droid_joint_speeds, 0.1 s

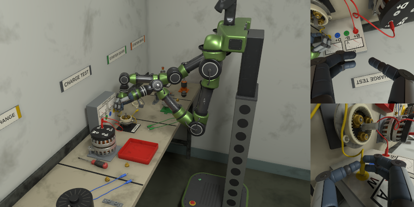R joints -24 53 43 6 -89 -70, 695 170 95, 0 74 -67, -10 67 74, 5, tips 0 -12 128, 12 9 130, -12 11 130. L joints 5 2 137 -40 -71 -100, 580 332 258, 83 8 -54, 10 95 28, 26, tips 0 22 130, 12 -21 131, -12 -21 130. Torso joints 619. Base. Camera -120 1607 964, 32 -84 -44, -94 -35 -2

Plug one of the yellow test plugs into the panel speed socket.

[0.01, 0.14, -0.28, -0.03, 0.17, 0.10, 1.00, 0.000, 0.000, 0.000, 0.000, 0.000, 0.000, 0.000, -0.010, -0.010, 0.00, 0.00, -0.01, 0.00, 0.00, 0.00, 0.79, 0.000, 0.000, 0.000, 0.000, 0.000, 0.000, 0.000, 0.000, 0.000, 0.000, 0.000, 0.000, 0.00]
